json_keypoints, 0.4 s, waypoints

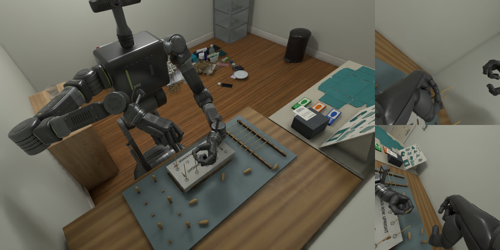R 490 -121 297, 33 5 -94, 74 61 29, 19, tips 16 23 106, 17 70 107, 6 44 74, -10 40 66, -21 39 59. L 503 -49 155, -15 -98 14, -99 14 -4, 0, tips 18 -40 106, 19 -52 108, 7 -45 64, -10 -42 58, -22 -41 52. Base. Camera 929 -308 878, -59 35 -72, 60 80 -10
{"right": {"points": [450.2, -127.0, 410.3, 475.3, -132.6, 291.5, 503.9, -108.9, 302.8], "thumb": [16.5, 23.1, 106.1], "index": [17.0, 70.1, 107.4], "middle": [6.2, 43.6, 74.4], "ring": [-10.1, 40.0, 65.7], "little": [-21.2, 39.4, 59.3]}, "left": {"points": [520.5, 68.3, 137.7, 493.1, -47.7, 154.4, 512.9, -50.6, 155.2], "thumb": [18.0, -39.7, 105.8], "index": [19.5, -52.2, 107.7], "middle": [6.5, -44.8, 64.3], "ring": [-10.5, -41.6, 58.0], "little": [-21.8, -41.1, 52.2]}, "base": [0.0, 0.0, 0.000]}

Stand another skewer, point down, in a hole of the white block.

{"right": {"points": [450.4, -126.9, 410.2, 475.2, -132.8, 291.3, 504.4, -108.7, 302.8], "thumb": [16.5, 22.6, 105.9], "index": [16.2, 70.2, 107.4], "middle": [6.2, 43.6, 74.3], "ring": [-10.1, 40.1, 65.5], "little": [-20.9, 39.5, 59.3]}, "left": {"points": [521.4, 69.7, 127.4, 494.0, -47.1, 137.4, 513.8, -50.0, 138.0], "thumb": [18.0, -42.6, 104.6], "index": [19.7, -49.3, 106.0], "middle": [6.5, -44.9, 64.4], "ring": [-10.6, -41.8, 57.9], "little": [-21.3, -40.7, 52.3]}}
